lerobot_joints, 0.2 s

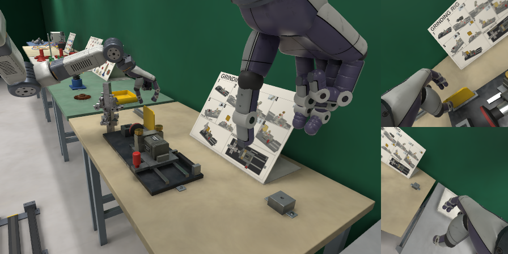R joints -17 117 18 120 91 -45 36, 501 -328 366, 0 0 -100, 98 17 0, 71, tips 15 4 124, 23 90 126, 6 90 125, -10 41 66, -22 39 59. L joints -1 48 10 112 36 -73 22, 503 455 168, 5 3 -100, -98 -21 -6, 38, tips 15 -21 124, 23 -74 126, 6 -74 126, -10 -41 65, -21 -39 59. Torso joints 779. Base. Camera 328 -535 466, 32 87 -38, 94 -33 4
{"right_j1.pos": -16.5, "right_j2.pos": 116.7, "right_j3.pos": 17.6, "right_j4.pos": 119.7, "right_j5.pos": 90.7, "right_j6.pos": -44.8, "right_j7.pos": 36.1, "right_grip.pos": 74, "right_thumb_x.pos": 14.9, "right_thumb_y.pos": 3.8, "right_thumb_z.pos": 124.1, "right_index_x.pos": 23.4, "right_index_y.pos": 89.6, "right_index_z.pos": 125.6, "right_middle_x.pos": 6.4, "right_middle_y.pos": 89.6, "right_middle_z.pos": 125.4, "right_ring_x.pos": -9.9, "right_ring_y.pos": 40.7, "right_ring_z.pos": 65.7, "right_little_x.pos": -21.7, "right_little_y.pos": 39.5, "right_little_z.pos": 59.4, "left_j1.pos": -1.1, "left_j2.pos": 48.3, "left_j3.pos": 10.3, "left_j4.pos": 111.7, "left_j5.pos": 36.4, "left_j6.pos": -73.4, "left_j7.pos": 21.8, "left_grip.pos": 40, "left_thumb_x.pos": 14.8, "left_thumb_y.pos": -20.6, "left_thumb_z.pos": 124.2, "left_index_x.pos": 23.3, "left_index_y.pos": -73.9, "left_index_z.pos": 125.6, "left_middle_x.pos": 6.4, "left_middle_y.pos": -73.6, "left_middle_z.pos": 125.6, "left_ring_x.pos": -9.7, "left_ring_y.pos": -40.8, "left_ring_z.pos": 65.4, "left_little_x.pos": -21.0, "left_little_y.pos": -39.4, "left_little_z.pos": 59.4, "t1.pos": 779.3, "forward.pos": 0.0, "left.pos": 0.0, "turn_left.pos": 0.0}

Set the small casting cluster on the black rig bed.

{"right_j1.pos": -16.4, "right_j2.pos": 116.7, "right_j3.pos": 17.5, "right_j4.pos": 119.8, "right_j5.pos": 90.7, "right_j6.pos": -44.8, "right_j7.pos": 36.2, "right_grip.pos": 74, "right_thumb_x.pos": 14.8, "right_thumb_y.pos": 4.0, "right_thumb_z.pos": 124.2, "right_index_x.pos": 23.5, "right_index_y.pos": 89.4, "right_index_z.pos": 125.6, "right_middle_x.pos": 6.5, "right_middle_y.pos": 89.5, "right_middle_z.pos": 125.4, "right_ring_x.pos": -9.9, "right_ring_y.pos": 40.8, "right_ring_z.pos": 65.3, "right_little_x.pos": -21.5, "right_little_y.pos": 39.5, "right_little_z.pos": 59.4, "left_j1.pos": -2.7, "left_j2.pos": 54.8, "left_j3.pos": 18.0, "left_j4.pos": 113.4, "left_j5.pos": 51.2, "left_j6.pos": -76.6, "left_j7.pos": 13.0, "left_grip.pos": 46, "left_thumb_x.pos": 14.8, "left_thumb_y.pos": -17.3, "left_thumb_z.pos": 124.1, "left_index_x.pos": 23.3, "left_index_y.pos": -76.7, "left_index_z.pos": 125.5, "left_middle_x.pos": 6.3, "left_middle_y.pos": -76.4, "left_middle_z.pos": 125.5, "left_ring_x.pos": -9.8, "left_ring_y.pos": -40.9, "left_ring_z.pos": 65.6, "left_little_x.pos": -21.6, "left_little_y.pos": -39.5, "left_little_z.pos": 58.9, "t1.pos": 779.3, "forward.pos": 0.0, "left.pos": -0.1, "turn_left.pos": 0.0}
